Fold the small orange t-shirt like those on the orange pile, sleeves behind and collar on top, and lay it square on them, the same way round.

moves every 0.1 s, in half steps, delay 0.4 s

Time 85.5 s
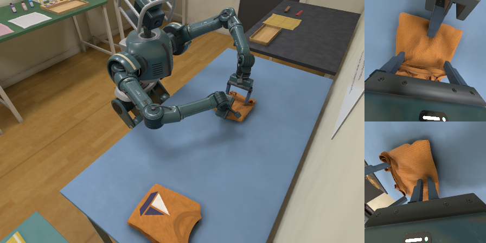C545 R562704482535579550455561435013e472661428 L573696495490599486418500558100e564619573

L500510500
L500520500
L500522502
L502520501
L502518501
L502516501
L502512501
L503508503
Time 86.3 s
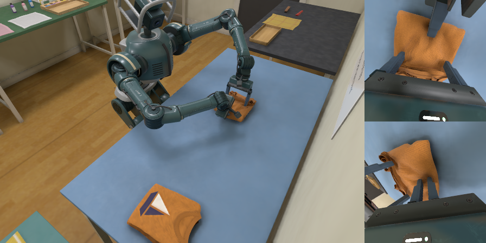C545 R562704482535579550455561435013e473661428 L573699495490599486418500558100e564620573

L503504505
L506502507502500500500e503506505
L509502510505500497500e505510505
L510502514507498494500e503506505
L510500516507498494500
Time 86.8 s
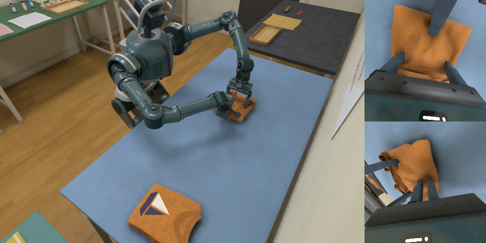C545 R562704482535579550455561435013e473661428 L573703496490599486418500558100e565622573

L512500516507500496500
L512500516507500496500
L512500516505500495500
L512502516505500495500
L510502516505500497500e504506507
